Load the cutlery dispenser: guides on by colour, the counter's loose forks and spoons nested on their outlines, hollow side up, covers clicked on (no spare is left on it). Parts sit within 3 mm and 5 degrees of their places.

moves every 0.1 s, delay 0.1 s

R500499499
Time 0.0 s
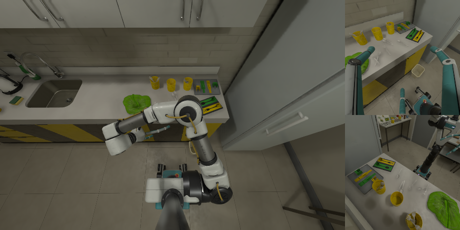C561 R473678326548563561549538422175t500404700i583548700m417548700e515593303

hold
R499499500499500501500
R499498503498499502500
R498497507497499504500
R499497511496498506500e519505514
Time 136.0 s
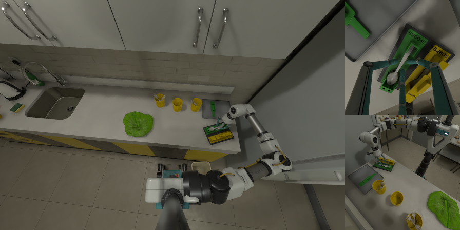C561 R604745349488599496526499404029t500479700i518511700m482510700e639671267

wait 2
Rt500505500i496498500m505497500
Ri495497500
Rt500505500m505497500
Rt500505500i495497500m505497500
Rt500505500i495497500m505497500
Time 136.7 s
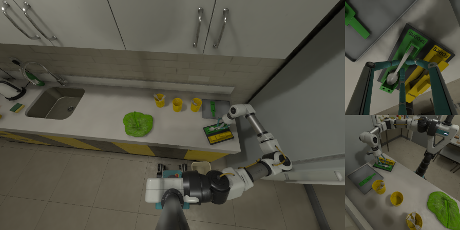C561 R604745349488599496526499404020t500483700i515508700m486508700e639671267

Rt500505500i495497500m505497500
Rt500501500i495497500m501499500
Ri495497499
Rt500500499i495496499
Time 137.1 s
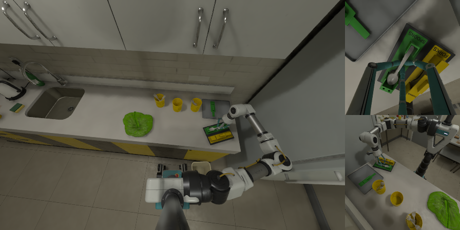C561 R604745349488599496526499404010t500487700i509506700m491506700e639671267

Ri495496499
Rm500500499
Rt500505499i496497498m506497498
Rt500508498i494495497m509495497
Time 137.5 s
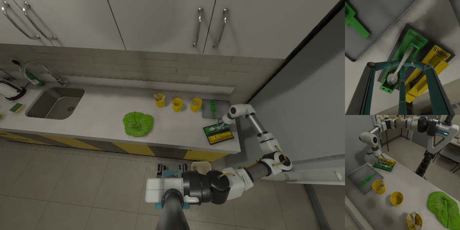C561 R604745349488599496526499404009t500486700i506505700m491505700e639671267

hold
Rm505496498
hold
hold
hold
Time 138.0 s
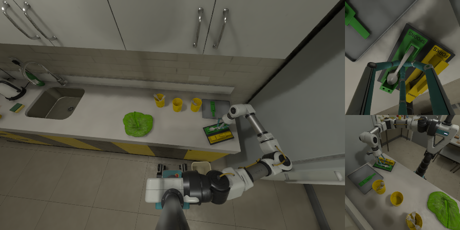C561 R604745349488599496526499404005t500487700i505505699m494504699e639671267

R499498498500501500500
R499498498500502500500
hold
hold
hold
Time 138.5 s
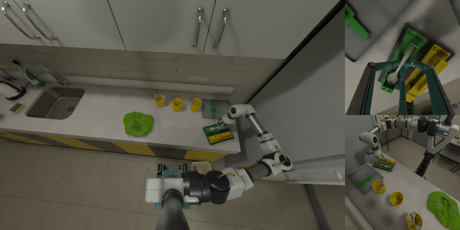C561 R604745349488599496525499403005t500487700i505504699m494504699e639671267

R499499499t500503499i497497499m502498499
Rt500499500i500500501m500499500
Ri501500500m499500500
Rt500499500i501501500m499501500
Rt500498500i502501499m498501500
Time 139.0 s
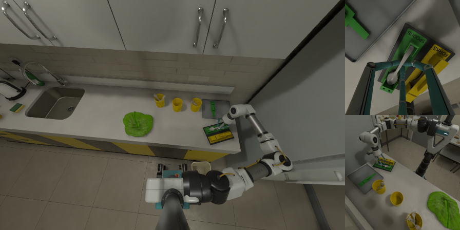C561 R604745349488599496525499403007t500485700i505505700m493505699e639671267

Rt500497500i503501500m497502500
Rt500493500i511505500m491505500
Rt500494500i511505500m490505500
Rt500497499
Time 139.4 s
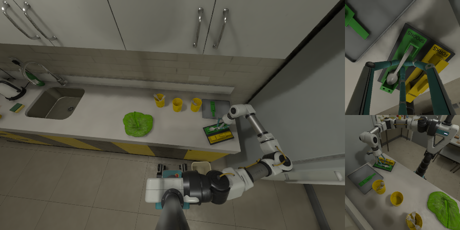C561 R604745349488599496525499403013t500483700i508506700m491506699e639671267

hold
Rt500501500
hold
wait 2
R499490499
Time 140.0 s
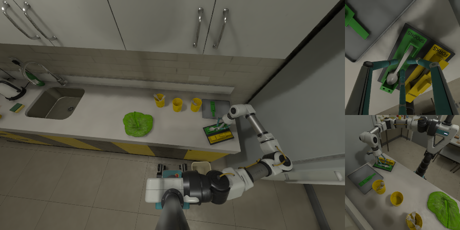C561 R604745349488599496525499403029t500479700i518511700m482511699e639671267

R499481499501501499500
R498469501507504495500
R496464502515508490500
R495467506526515484500
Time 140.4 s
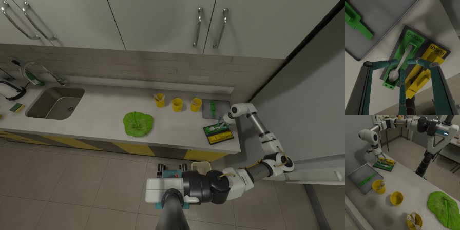C562 R604739349491600500522503403029t500479700i518511700m482511699e640669265

R493476510533521482500
R491482518537528486500
R491487526537533494500
R492489535531538506500
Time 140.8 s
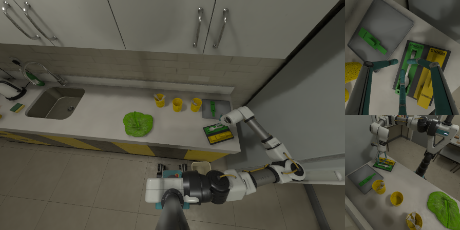C561 R604731355512594532505531405030t500479700i518511700m482511699e643663257

R494490543523541516500
R496492548517543524500e493515528
R496494550515543528500
R496497549514543529500
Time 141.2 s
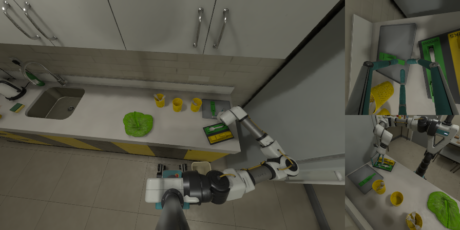C561 R603728370521583551458555428030t500479700i518511700m482511699e641666262

R495499548513543529500
R496502547506543529500
R497503546498541529500
R499504541486536526500
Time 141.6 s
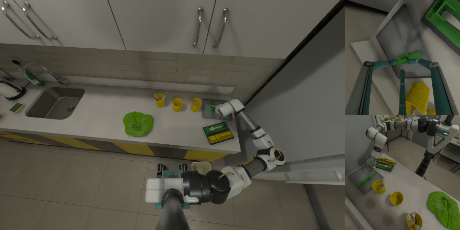C561 R602728389518584551410536474030t500479700i518511700m482511699e636673275

R499505536476530523500
R498506529471523519500
R498507523470517515500
R498509516474513511500
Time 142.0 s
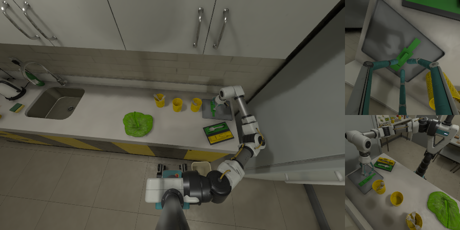C562 R601731400507597521400507502030t500479700i518511700m482511699e623678296

R499511508482508506500
R499512502490504502500
R500508499497502500500
hold
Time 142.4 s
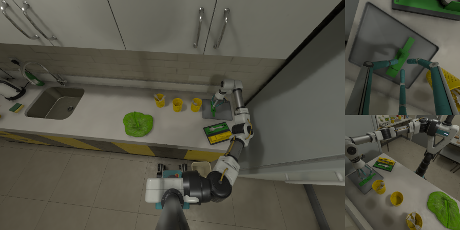C562 R601735401500600500401500510030t500479700i518511700m482511699e609674312

hold
R500499499
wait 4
R499498498
hold
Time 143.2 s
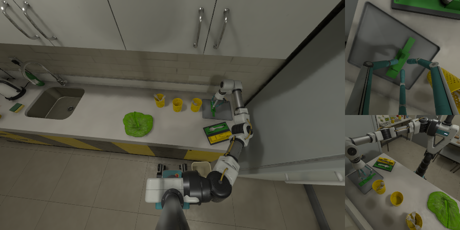C562 R601736401500600500401500511030t500479700i518511700m482511699e609675312

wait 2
R499504498t500499500i501500500m499500500
R500510497
R500517497
R500519498500499500500
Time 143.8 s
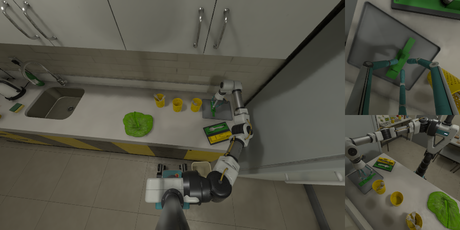C562 R601738401500600500401500511031t500478700i519511700m481511699e609676312

R500519498
R499516498
R499512498
R499508499
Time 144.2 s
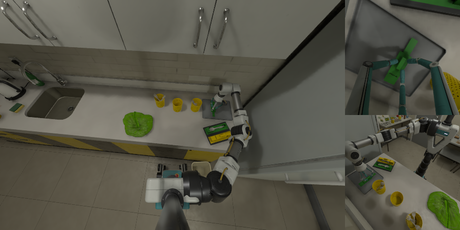C562 R602744401500600500401500510031t500478700i519511700m481511699e609678311

R499505499
hold
hold
hold
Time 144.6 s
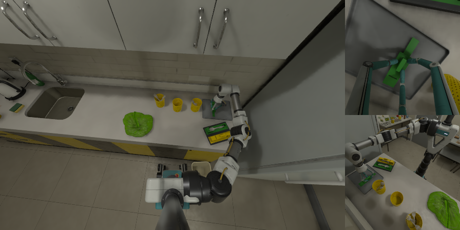C562 R601747401500600500401500510031t500478700i519511700m481511699e608679311

Rt500503500i497498500m502499500
Rt500506500i495497500m504498500
hold
Rt500506500i495497500m504498500
Rt500501500i496498500m504498500
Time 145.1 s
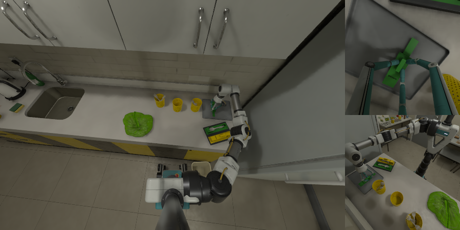C562 R602747401500600500401500510022t500483700i515509700m484509699e608679311

Ri499499500m504497500
Rt500505498i496497498m503498499
Rt500510497i491494496m506495497
Rt500510497i491494496m506495497
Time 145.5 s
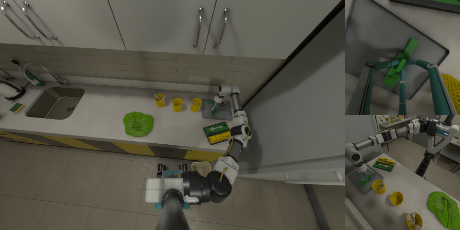C562 R602747401500600500401500510017t500484700i512508699m488508699e608679311

hold
Ri496493498
Rm504494498
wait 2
R499489498
